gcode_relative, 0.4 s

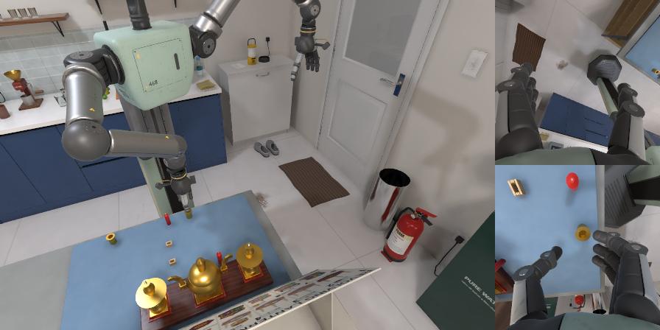R 328 -145 115, 0 0 -100, -86 51 0, 48, tips 0 -34 145, 23 32 146, 0 32 147, -23 31 147. L 455 472 517, 0 0 -100, 0 -100 0, 126, tips 0 76 145, 23 -74 147, 0 -74 147, -23 -74 147. Base. Camera 1035 -498 906, -54 56 -63, 74 68 -3

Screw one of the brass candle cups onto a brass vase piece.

T1 G91 G1 X-6.3 Y3.3 Z-26.0 A-0.1 B0.0 C3.0 S47.6
